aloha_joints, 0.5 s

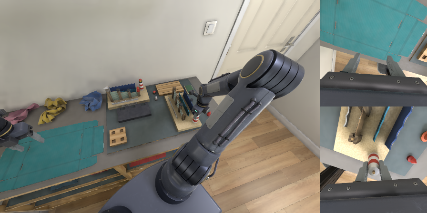R joints 81 15 30 115 -30 40 -39, 250 -495 107, 1 0 -100, 13 -99 0, 27. L joints 18 36 21 75 -34 74 4, 544 300 217, 0 0 -100, -10 -99 0, 67. Torso joints 559. Base. Head -36 51. Camera 34 -45 747, 51 -37 -78, -59 -81 0
[0.315, 0.624, 0.373, 1.311, -0.586, 1.292, 0.069, 0.61, 1.406, 0.254, 0.524, 2.004, -0.527, 0.698, -0.673, 0.24, 0.559, 0.000, 0.000, 0.000, -0.630, 0.891]

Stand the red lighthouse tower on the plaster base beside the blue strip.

[0.315, 0.623, 0.373, 1.311, -0.586, 1.292, 0.069, 0.61, 1.403, 0.250, 0.518, 2.019, -0.537, 0.685, -0.661, 0.19, 0.559, 0.000, 0.000, 0.000, -0.630, 0.891]
